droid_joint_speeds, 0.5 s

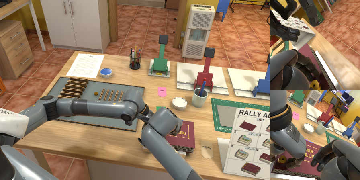R joints 58 85 -50 136 61 -78 73, 528 -198 188, -2 0 -100, 100 -7 -2, 36, tips 17 20 123, 26 73 125, 6 73 125, -13 40 67. L joints 66 27 -59 94 68 -64 3, 564 -125 95, 2 2 -100, -33 94 1, 37, tips 17 -20 124, 26 -73 125, 6 -73 125, -13 -40 67. Torso joints 554. Base. Camera 12 -329 870, 66 37 -65, 50 -86 3

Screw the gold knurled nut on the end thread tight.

[0.03, -0.12, -0.04, -0.10, -0.02, 0.04, -0.16, 0.63, 0.000, 0.000, 0.000, 0.000, 0.000, 0.000, 0.000, 0.000, 0.000, 0.000, 0.000, 0.000, -0.05, 0.20, 0.08, 0.15, -0.11, -0.09, 0.30, 0.62, 0.000, 0.000, 0.000, 0.000, 0.000, 0.000, 0.000, 0.000, 0.000, 0.000, 0.000, 0.000, 0.000, 0.000, 0.000, 0.000]
